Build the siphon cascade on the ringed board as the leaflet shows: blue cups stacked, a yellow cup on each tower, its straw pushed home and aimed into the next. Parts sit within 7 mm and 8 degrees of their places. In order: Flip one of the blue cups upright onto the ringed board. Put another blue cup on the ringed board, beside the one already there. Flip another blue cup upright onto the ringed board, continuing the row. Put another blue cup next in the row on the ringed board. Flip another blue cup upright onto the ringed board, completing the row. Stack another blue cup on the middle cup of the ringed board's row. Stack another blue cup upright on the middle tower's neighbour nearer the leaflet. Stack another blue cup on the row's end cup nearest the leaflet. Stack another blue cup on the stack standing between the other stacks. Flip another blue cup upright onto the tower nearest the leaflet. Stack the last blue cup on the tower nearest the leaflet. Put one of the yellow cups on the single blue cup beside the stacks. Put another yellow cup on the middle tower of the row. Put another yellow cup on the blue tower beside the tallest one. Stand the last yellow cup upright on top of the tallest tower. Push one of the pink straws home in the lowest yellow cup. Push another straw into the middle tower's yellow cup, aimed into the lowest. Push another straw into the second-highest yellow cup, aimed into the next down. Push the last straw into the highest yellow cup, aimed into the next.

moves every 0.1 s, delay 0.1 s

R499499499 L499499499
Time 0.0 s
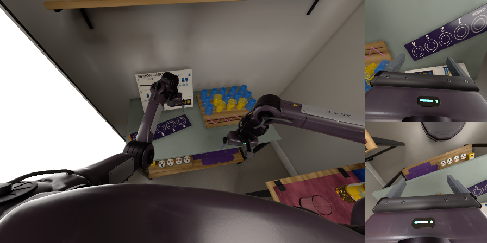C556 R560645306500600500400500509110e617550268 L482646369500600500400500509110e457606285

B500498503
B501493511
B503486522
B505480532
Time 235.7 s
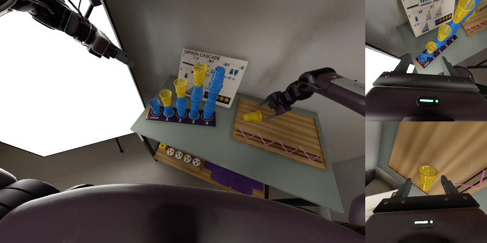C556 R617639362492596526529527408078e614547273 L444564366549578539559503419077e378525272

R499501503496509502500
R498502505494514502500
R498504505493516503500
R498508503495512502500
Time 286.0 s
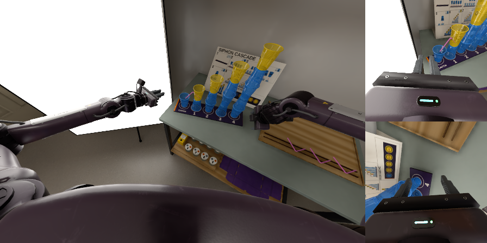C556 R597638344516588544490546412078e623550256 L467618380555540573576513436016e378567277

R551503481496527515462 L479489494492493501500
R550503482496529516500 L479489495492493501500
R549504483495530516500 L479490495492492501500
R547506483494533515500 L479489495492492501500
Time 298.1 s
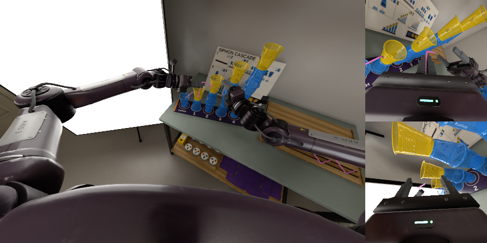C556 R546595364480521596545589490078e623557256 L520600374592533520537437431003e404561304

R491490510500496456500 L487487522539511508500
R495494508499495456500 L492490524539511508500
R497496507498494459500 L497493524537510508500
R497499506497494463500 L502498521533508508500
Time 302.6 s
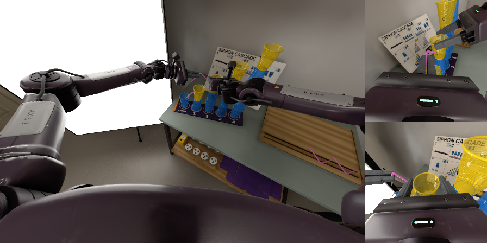C556 R541598385499537593600500501068e608548280 L519598389592530525517528405003e412554308

L505504498
L505504498
L504504498
L503503497
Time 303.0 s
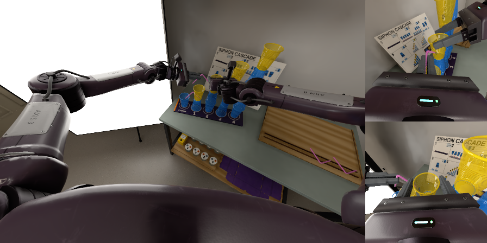C556 R541598385499537593600500501068e608548280 L521600389592530523515527405003e415556309

L503503497
L503502497
L503502498
L503502498
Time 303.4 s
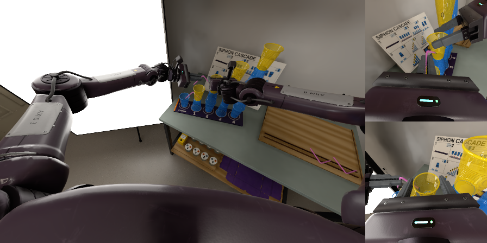C556 R541598385499537593600500501068e608548280 L522602389592530523515527405003e416557309

L502502498
L501502498
L501501498
hold
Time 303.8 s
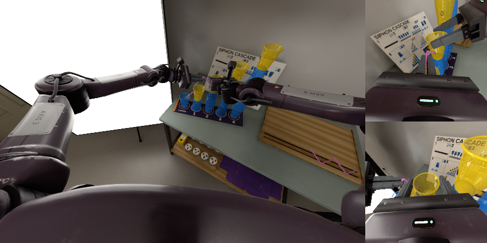C556 R541598385499537593600500501068e608548280 L524603388592530523515527405003e417557309

L500500499
hold
hold
hold
L501500498
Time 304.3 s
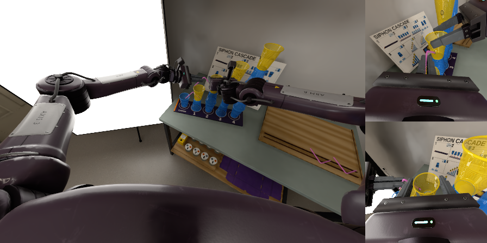C556 R541598385499537593600500501068e608548280 L524603389592530523515527405003e417558310

L502502498500501500500
L504504497
L506506496
L507507496
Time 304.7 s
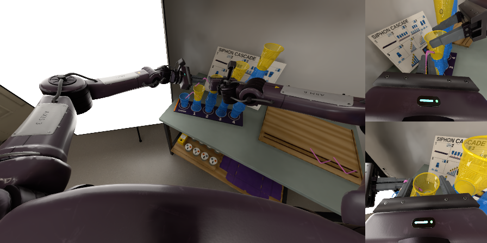C556 R541599385499537593600500501068e608548280 L525605388593530522514527405003e418558310

L507507497
L507507497
L506506497
L505505497
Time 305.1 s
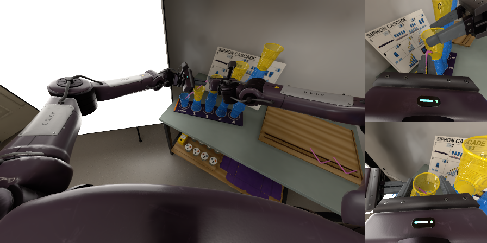C556 R541598385499537593600500501068e608548280 L529609387593530522514527405003e421560310

L504504497
L503503497
L502502497
L502502498
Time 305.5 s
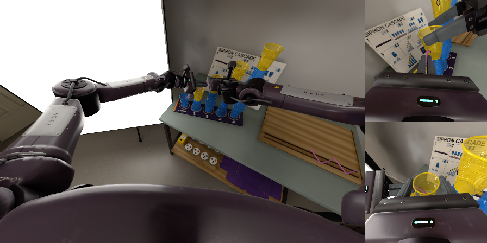C556 R541599385499537593600500501068e608548280 L531611386593530522514527405003e422562311

hold
L500500499
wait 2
L499501499499499501500
hold
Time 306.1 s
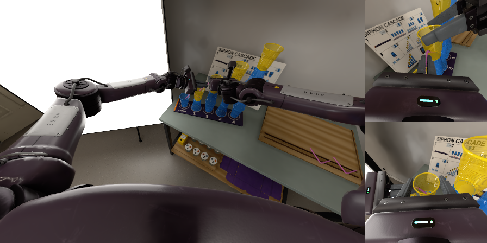C556 R541599385499537593600500501068e608548280 L531611386593530522514527405003e423562311

L500501499
hold
hold
L499499499500500500500
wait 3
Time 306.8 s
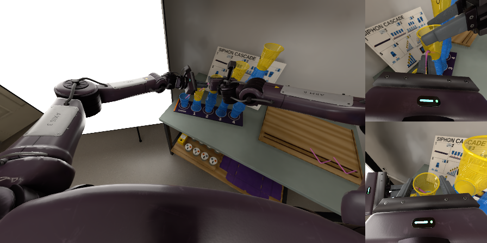C556 R541599385499537593600500501068e608548280 L531611386593531523514527405003e423562311

L500499499500500500513
hold
hold
hold
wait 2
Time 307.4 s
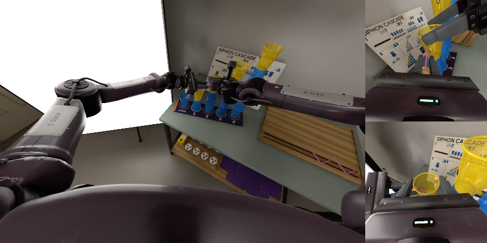C556 R541598385499537593600500501068e608548280 L532612386593531522514526405016e423562311

R499500499500500500509
hold
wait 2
R500499499
hold
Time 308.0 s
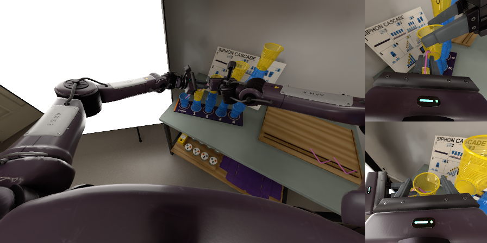C556 R541599385499537593600500501077e608548280 L532611386593531522514526405016e423562311

R500498497 L498498498
R499497494 L495498497
R499494490 L492498497
R499492487 L490497496
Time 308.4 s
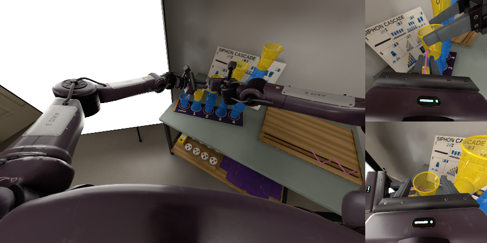C556 R541598384499537593600500502077e608548279 L530611386592531523515526405016e422562310

R500492485 L489496496500500500500
R500492485 L489496496
R500493487 L491496496
R499495491 L493497498
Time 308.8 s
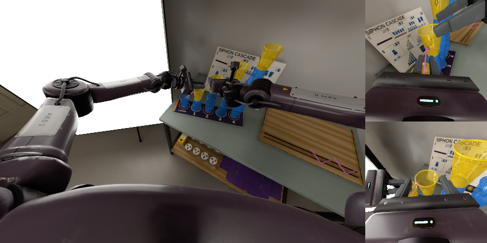C556 R541595378499537593600500501077e611547276 L526610385592531523515526405016e418561310

R499497494 L496498498
R500498497
hold
hold
R499498496 L497498498
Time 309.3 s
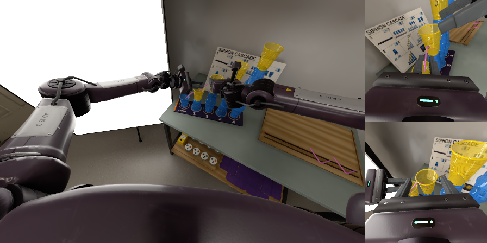C556 R541594376499537593600500501077e612547275 L524610385592531523515526405016e416560309

R500497492 L494497497500499500500
R503499485497500500500 L487496496499498501500
R508505478493500499500 L480495495497496502500
R518517472487500498500 L469494495493490504500
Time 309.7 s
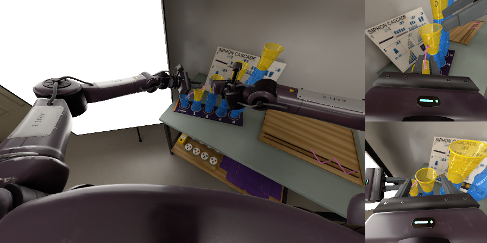C556 R542594373499539592600500502077e614547273 L522609384592531524516526405016e413559308

R528527470482499497500 L461496494490484506500
R536532473481498497500 L455497494489482506500
R541535477482499497500e512500479 L452497494489481506500
R544535479483499498500e511499478 L452497494489481505500
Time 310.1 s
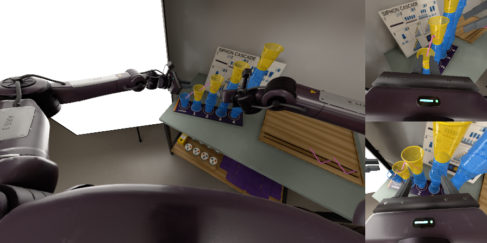C556 R554604361499559581600497504077e619548265 L505607382583542537534515407016e399554301

R545534481483498498463 L451498493490481505500
R545533482483498498500 L450499492491481504500
R545532482484498498500 L450498492493482503500
R545532481484498498500 L449498492493482503500
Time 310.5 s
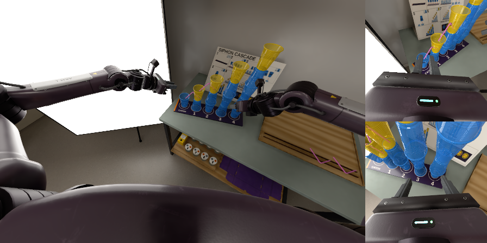C556 R573620353499578563600495507077e624549255 L484606380566554552560505420016e386549290

R545532481483498498500 L450497492494481503500
R545532481482498498500e499502504 L450497492494481503500e485494477
R544530481482498498500e497500510 L450498492495482502500e487495478
R540526482482498499500e495499515 L453498493496483501500e489496480
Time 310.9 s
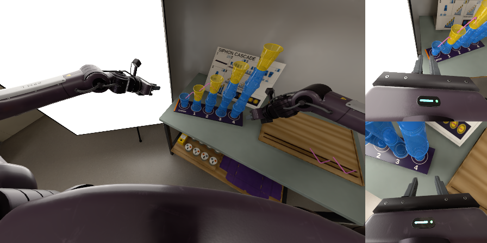C556 R593635345500591541599495512040e625550252 L461606376547562563580501440016e377548279

R535521484484498499500 L458498493497484501500e491499483
R525514488488498499500 L470497496498488501500e495500489
R516509492492499499500 L481498497499493501500
R507504496496500499500 L491499498
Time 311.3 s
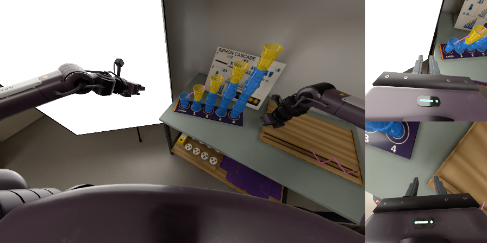C556 R608644338500598518599497516040e623550257 L444605374531566569591500459016e373547270

L497499499500499500500
L500499499
hold
R500499499
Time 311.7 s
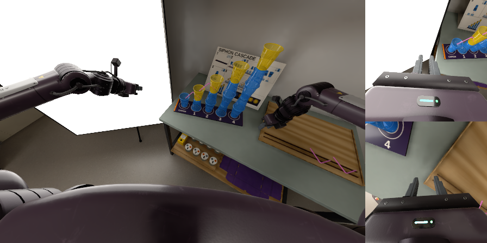C556 R610645338501599514599497516040e622550259 L441605374528566569593500462016e372547269

hold
hold
R500499499 L501499499
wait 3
R500499499 B501496498
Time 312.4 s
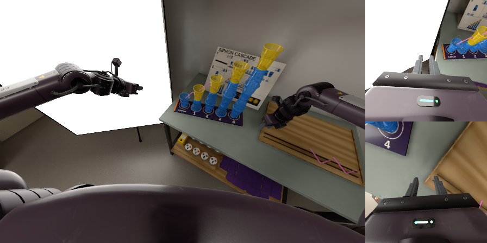C556 R610645338501599515599497516040e622550259 L442605374528566569593500462016e372547269

B504486490
B507471481
L505499500 B509458473
B511451468
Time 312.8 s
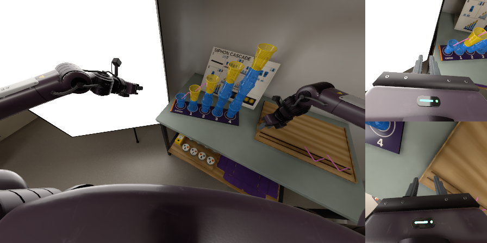C555 R612644338501599515599496516040e625550259 L443605374529566569593499462016e375547270

B511450466
B510454470
B508464477
B505478486
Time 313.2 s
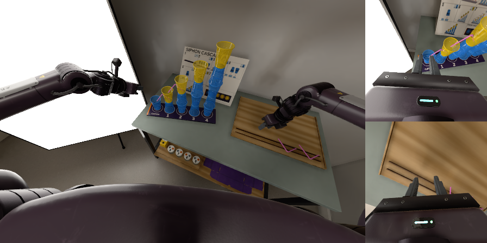C556 R610646337500599514599498516040e620550258 L441605373528566569593500462016e370547268

hold
hold
hold
hold
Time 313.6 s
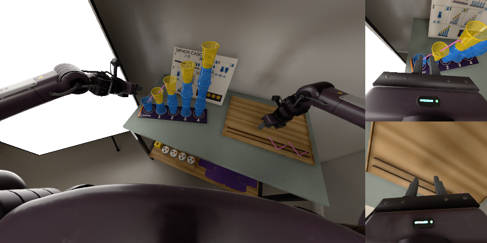C556 R609645338500599515599497517040e621550259 L441605373528566569593500462016e371547268

hold
hold
hold
hold
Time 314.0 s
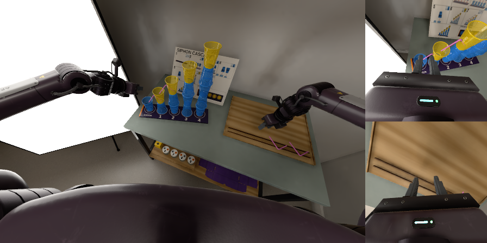C556 R611645338501599514599497516040e622550259 L442605374528566569593500462016e372547269

hold
hold
R504501498498500500500
R510503496496499500500
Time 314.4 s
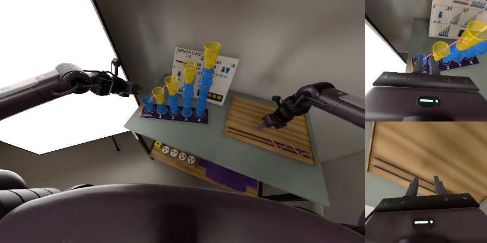C556 R611645338501599515599497516040e622550259 L442605374528566569593500462016e372547269

R519503493496499500500
R527502489496499500500
R526500484491498499500
R521499481487498499500
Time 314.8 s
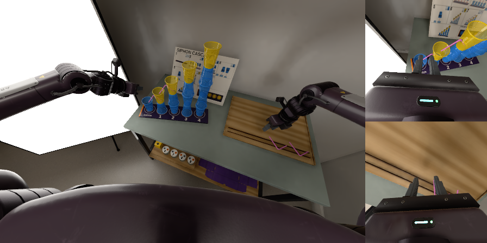C556 R618647335500600508598498518040e622550260 L442605374528566569593500462016e372547269

R511502488490499500500
R503507495496499500500
R499506498
hold
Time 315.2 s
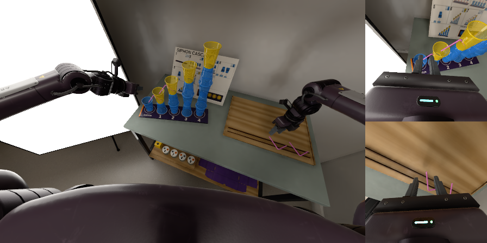C556 R624648330500600495598501520040e619550265 L442605374528566569593500462016e372547269

hold
hold
R500505499500500500475
R500511498
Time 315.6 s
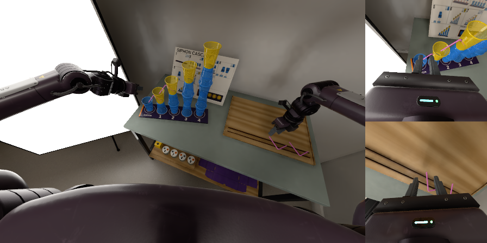C556 R624649330501600495598500521040e619551265 L442605374528566569593500462016e372547269

R500516497
R501519497501500499500
R500518497
R500513498
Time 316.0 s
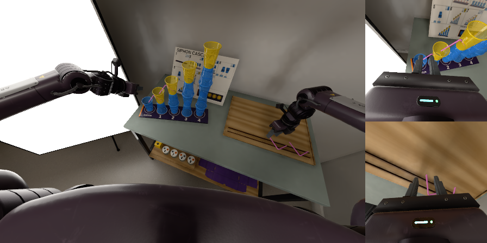C556 R624656329501600495598500521040e618553266 L442605374528566569593500462016e372547269

R500508499
R499504499
R499501499
R499500499500500500485
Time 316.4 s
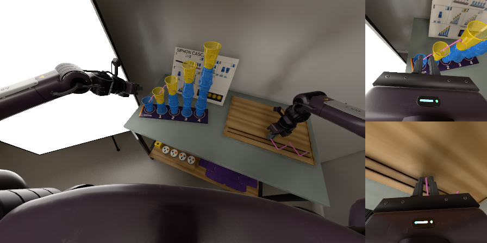C556 R624660329501600496598499521015e618555267 L442605374528566569593500462016e372547269

hold
hold
hold
hold
hold
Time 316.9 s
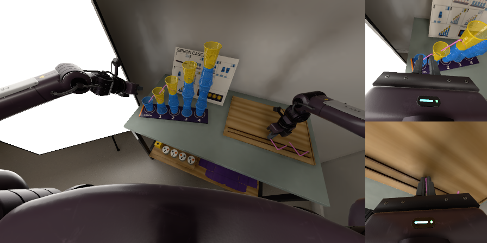C556 R624660329501600495598500521004e618555267 L442605374528566569593500462016e372547269

R501498499 L506498496500504501506
R501494499 L513497493499508502500
R499485499 L523496489499515502500
R494479497500501502500 L531495484499522503500
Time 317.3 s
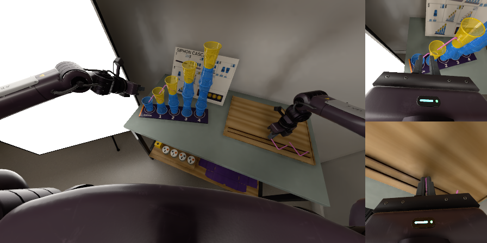C556 R624658329502600495598499521004e618555266 L446604372533567566589501454016e372546269

R476484488499504507500 L537493480500526503500
R457494480498508512500 L542490478501529503500
R449500476497510515500 L543489476502530502500
R446501476497510517500e506503485 L542487476503530500500
